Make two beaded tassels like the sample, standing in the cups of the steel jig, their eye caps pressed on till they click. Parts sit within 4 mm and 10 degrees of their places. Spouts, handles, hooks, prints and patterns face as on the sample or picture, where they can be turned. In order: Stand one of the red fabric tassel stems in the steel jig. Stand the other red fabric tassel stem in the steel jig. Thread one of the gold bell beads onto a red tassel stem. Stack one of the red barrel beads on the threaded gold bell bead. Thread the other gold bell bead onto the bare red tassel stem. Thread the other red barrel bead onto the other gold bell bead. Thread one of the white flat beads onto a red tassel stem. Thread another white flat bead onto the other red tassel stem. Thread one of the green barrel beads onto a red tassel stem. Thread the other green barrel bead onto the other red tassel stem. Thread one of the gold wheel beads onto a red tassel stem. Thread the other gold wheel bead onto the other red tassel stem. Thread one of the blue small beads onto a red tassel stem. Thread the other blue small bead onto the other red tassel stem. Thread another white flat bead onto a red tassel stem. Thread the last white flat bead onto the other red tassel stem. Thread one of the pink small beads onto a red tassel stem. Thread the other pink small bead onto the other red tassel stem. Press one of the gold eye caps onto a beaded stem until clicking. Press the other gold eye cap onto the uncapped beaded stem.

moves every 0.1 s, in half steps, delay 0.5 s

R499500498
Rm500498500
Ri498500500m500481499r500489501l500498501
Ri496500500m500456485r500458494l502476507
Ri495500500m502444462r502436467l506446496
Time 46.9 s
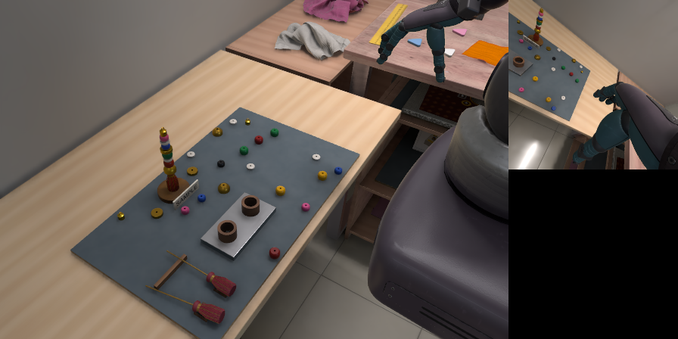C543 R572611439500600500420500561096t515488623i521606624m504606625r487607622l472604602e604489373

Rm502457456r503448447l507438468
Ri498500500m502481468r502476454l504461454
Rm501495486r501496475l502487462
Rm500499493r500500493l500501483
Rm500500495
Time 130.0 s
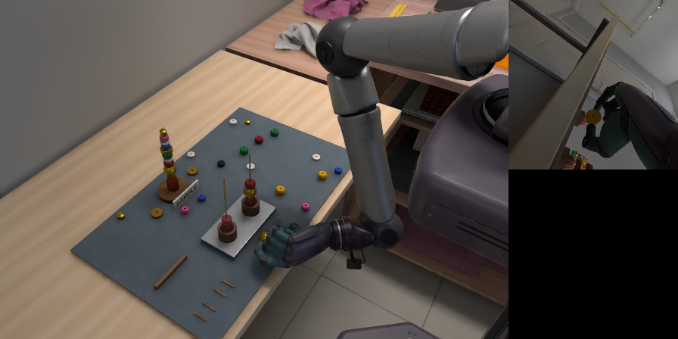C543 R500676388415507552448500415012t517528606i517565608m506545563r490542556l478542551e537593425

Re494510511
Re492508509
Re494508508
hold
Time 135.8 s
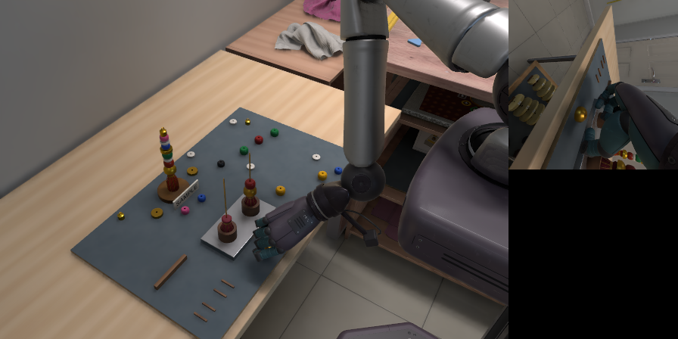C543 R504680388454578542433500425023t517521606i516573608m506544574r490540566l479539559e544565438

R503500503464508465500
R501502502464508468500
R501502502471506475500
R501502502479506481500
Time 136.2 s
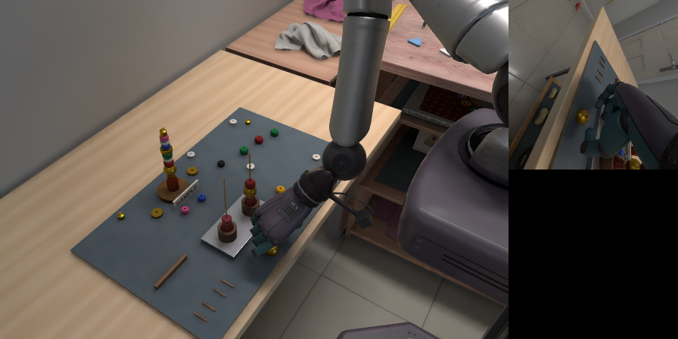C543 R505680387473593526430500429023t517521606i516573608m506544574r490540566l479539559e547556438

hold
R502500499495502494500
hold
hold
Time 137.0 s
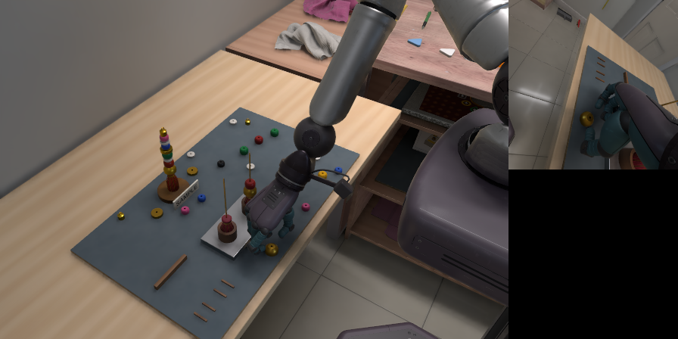C543 R506681387500600501425501434023t517521606i516573608m506544574r490540566l479539559e562558444

R497528497t500501500i500499500m499500500
R502518499t500503499i500497499
Rt500499500i500500501m500500501l500500501
Rt500502499i500497499m501500500l500499500
R500500500t501503500i501496500r500500501l500500501
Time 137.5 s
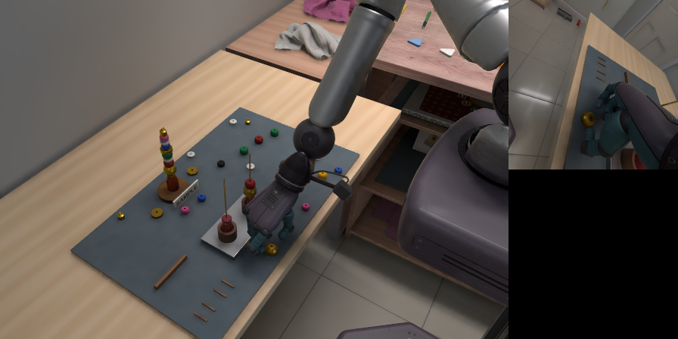C543 R506683386500600501425501434023t517521606i516573608m506544574r490540566l479539559e560561444

Ri501495500
Rt501503501i501496501
Rt500503501i500496501
Rt500499500i500499500
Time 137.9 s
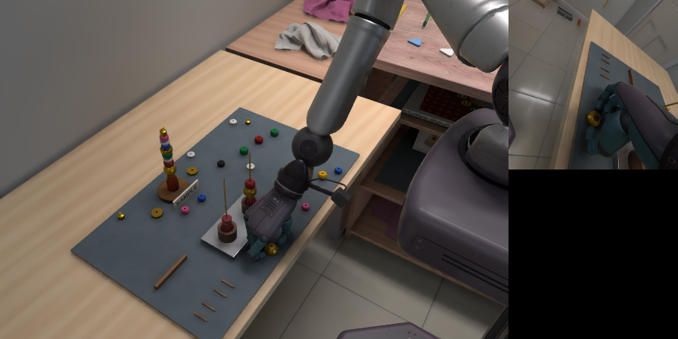C543 R506686386500600501425501434019t517523606i517571607m506544574r490540566l479539559e560563444

Rt500501499i500497498r500500499l500500499
Rt500504498i501495497m500500497r500500497l500500497
Rt500506498i501494497l501500497
Rm500500497r500500497
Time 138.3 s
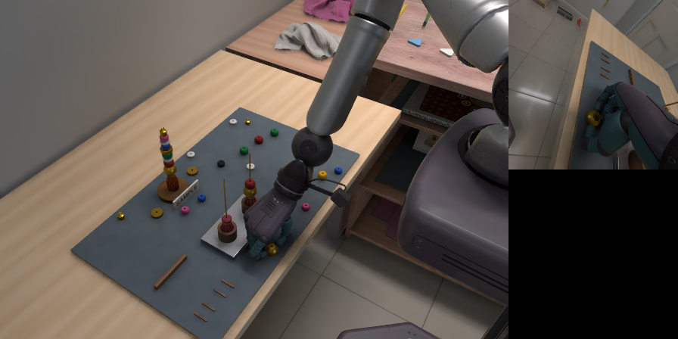C543 R505686386500600501425501434015t517526606i518566608m507544574r490540566l479539560e560563444

Rt500506498i501493498m500500497r500500497l501501497
Rm500500497
Rm500500497r500500497
Ri501492497m500500497r500500497l500500498
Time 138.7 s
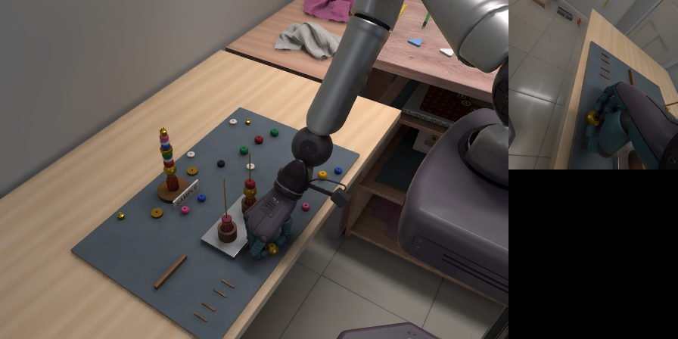C543 R505686386500600501425501434013t517527606i518565607m507544572r490540564l479539558e560563444

R502500499
Rm500500497r500501497l500500498
hold
R502498499m500500497l500501498
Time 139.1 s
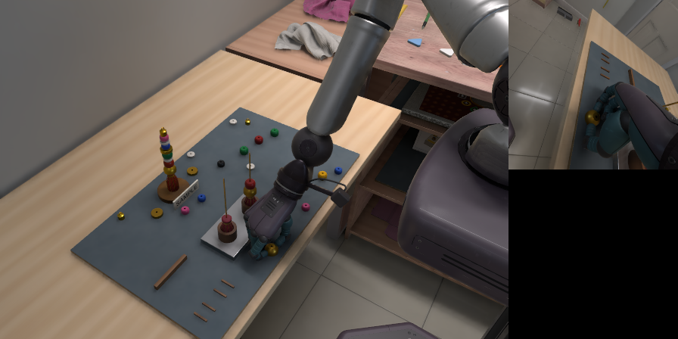C543 R505686386500600501425501434012t517527606i518565608m507544568r490540561l479540555e560563444

R502494499500502500500
R502490499500508500500m500501498r500501499
R500482500500518500500
R501472502500530500500
R503462503500540500500r499501499l500501499
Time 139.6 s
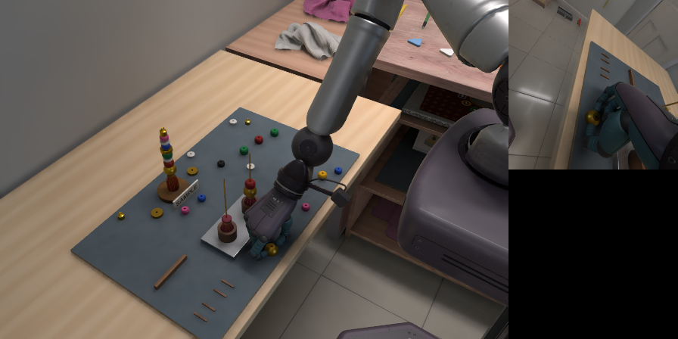C543 R505686386500600501425501434012t517527606i517565608m507544565r490541558l479540553e560563444

R504456505500546500500
R502452506500548500500
R502452506500550500500
R501450507501550502500
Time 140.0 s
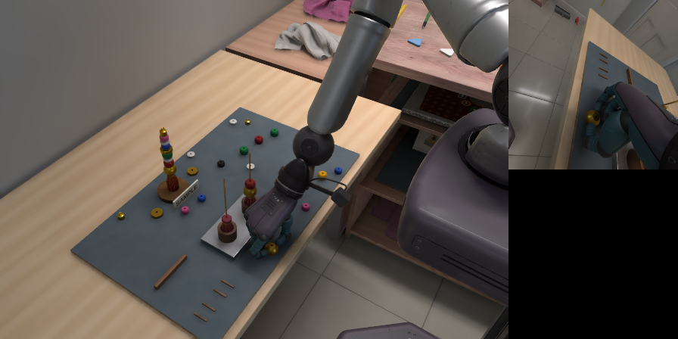C543 R505685386500600501421501439013t517527607i517565608m507545562r490542557l478541551e558559443

R499450508501550502500
R497448508500550500500e489450475
R495448510500550500500
R494448508500550500500
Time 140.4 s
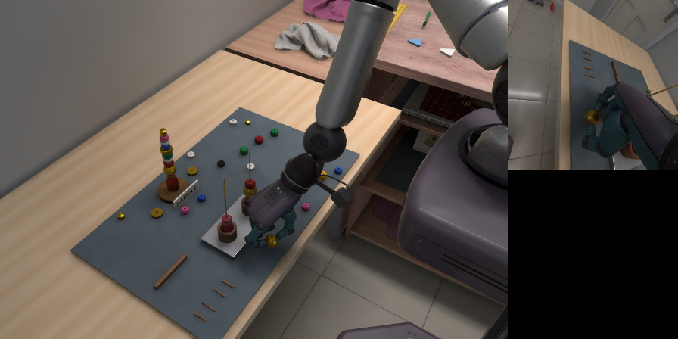C543 R506678387501600500409501458013t517527607i517565608m507545562r490542556l478542551e555552440

R492448509502550499500
R492448509502550499500
R489448509500548500500
R487450509501548502500
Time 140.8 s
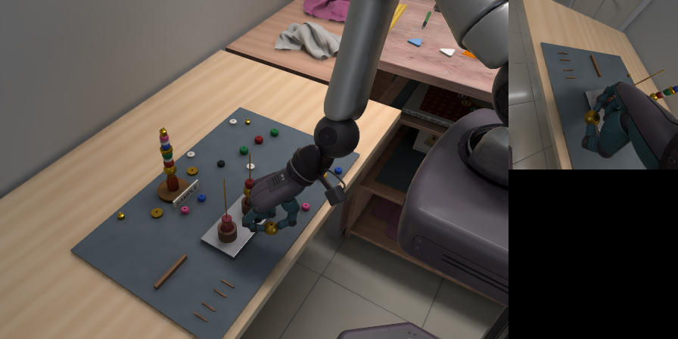C543 R505669389500600500401500489013t517527607i517565608m507545562r490542556l478542551e552541435

R485452507501550502500
R482452507500550500500e478454453
R482454507500550500500e481454453
R481456509500550500500e482458452
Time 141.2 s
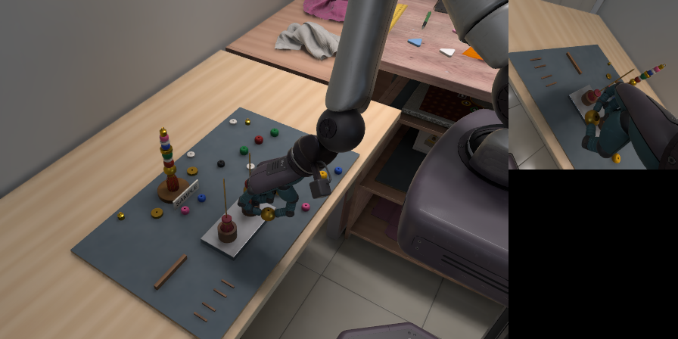C543 R503661390501600500402501518013t517527607i517565608m507545562r490542556l478542551e549532429

R480458507502550499500e482462452
R478460505502550499500e484466453
R478462505500550500500e482472458
R477468504500550500500e481478463
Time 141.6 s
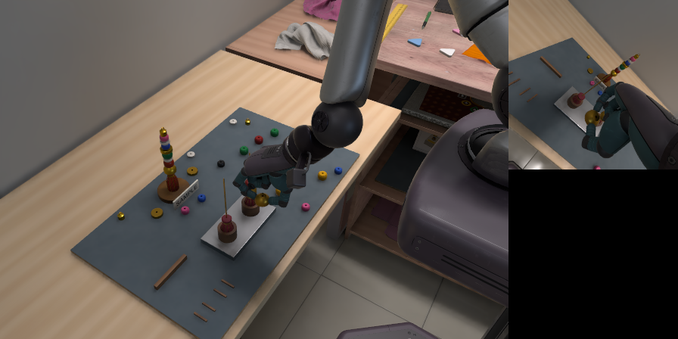C543 R500653392500600500411500545013t517527607i517565608m507545562r490542556l478542551e545524421

R478472505500548500500
R477476504500548500500
R479480503500550500500
R481486503500550500500
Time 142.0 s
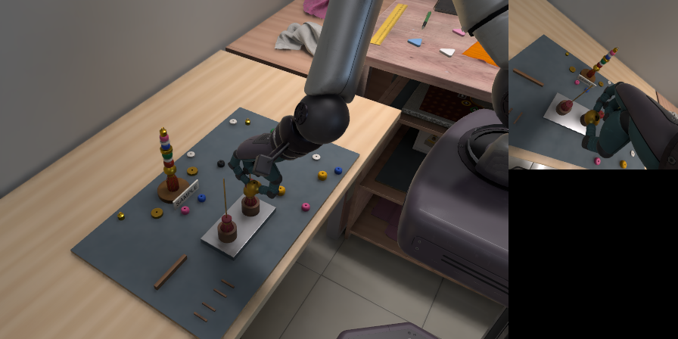C543 R497646393500600500427500568013t517527607i517565608m507545562r490542556l478542551e543518414

R484492503500548500500
R486496502500542500500
R492498499502532499500
R497500500502522499500
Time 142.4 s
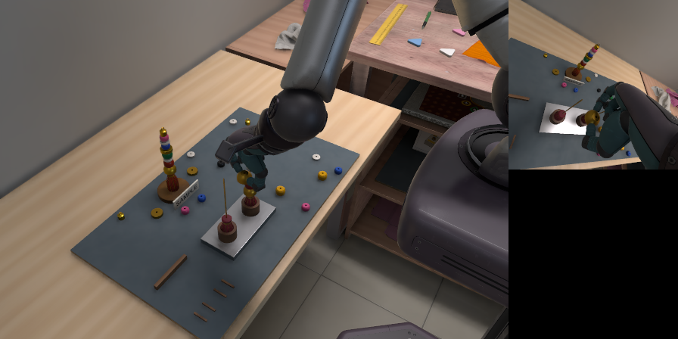C543 R493642394500600500449500586013t517527607i517565608m507545562r490542556l478542551e539516409

R500500500
hold
hold
hold
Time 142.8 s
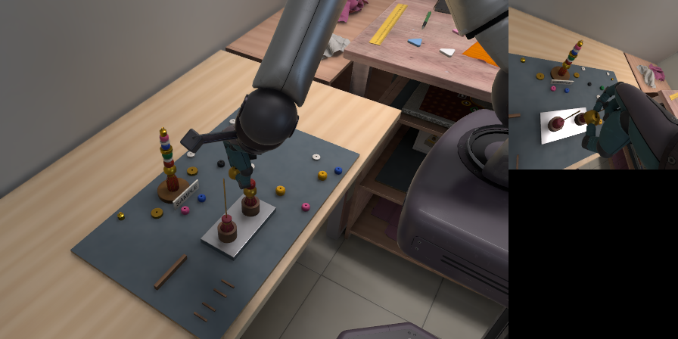C543 R489640394500600500473500596013t517527607i517565608m507545562r490542556l478542551e535518407

R492500499
R480500496
R475502495
R478502496
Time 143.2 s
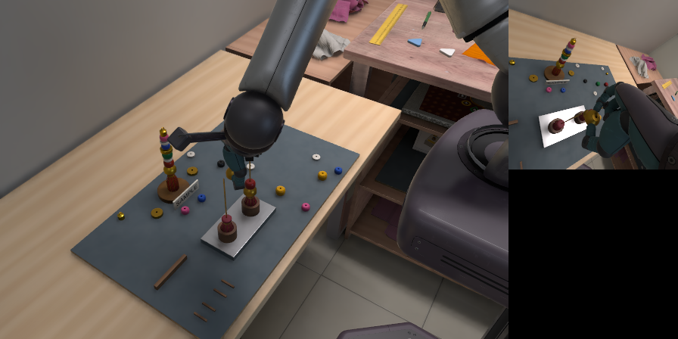C543 R489640394501600500480500598013t517527607i517565608m507545562r490542556l478542551e534519406

R486504499498500501500
R494506500
R500510500
R503512500
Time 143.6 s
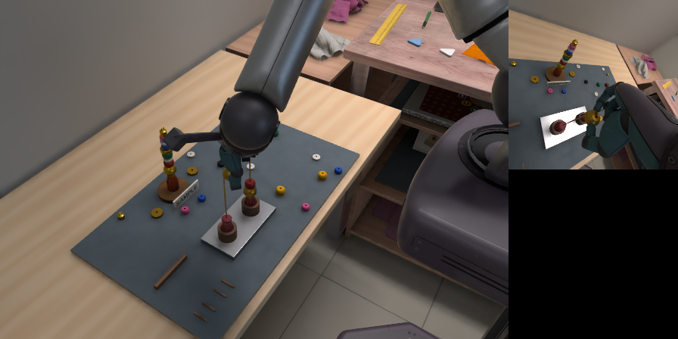C543 R486641394501600500480500598013t517527607i517565608m507545562r490542556l478542551e533520406

R503510500
hold
hold
hold
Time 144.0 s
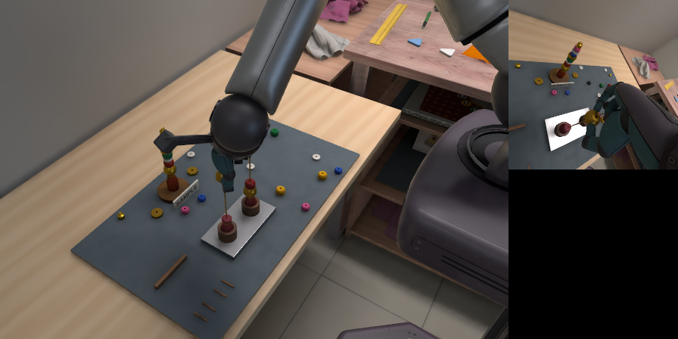C543 R484642394500600500480500598013t517527607i517565608m507545562r490542556l478542551e531521406

R503516500499500511500
R504534502497500524500e492526518
R504552502493500535500
R506560500491500539500
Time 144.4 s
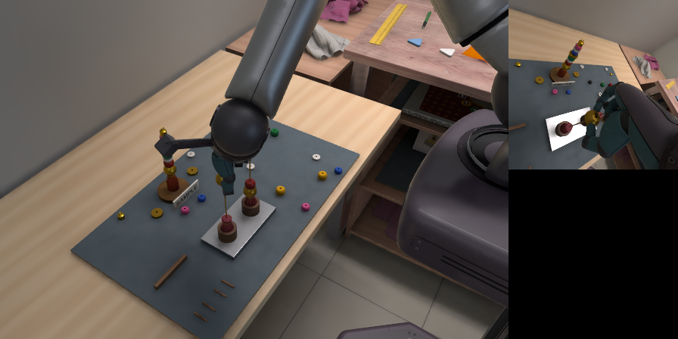C543 R484643393500600500480501598013t517527607i517565608m507545562r490542556l478542551e530522406

R504564499491500542500
R506566498491500539500
R503564497492500528500
R503560497
